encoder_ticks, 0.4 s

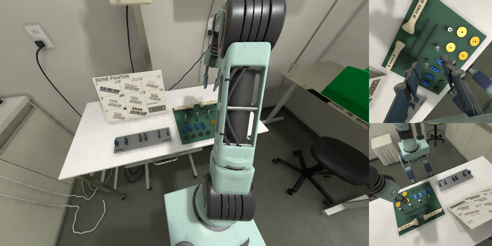R joints 17 30 -4 75 2 75 22, 555 -187 1019, -1 0 -100, -68 -73 0, 44. Torso joints 289. Base. Camera -5 115 1422, 62 -16 -76, -26 -97 0
2239,2394,1999,2899,2073,2903,2296,44,289,0,0,2048

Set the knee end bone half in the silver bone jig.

2240,2491,1962,2798,2104,2905,2450,44,289,0,0,2048
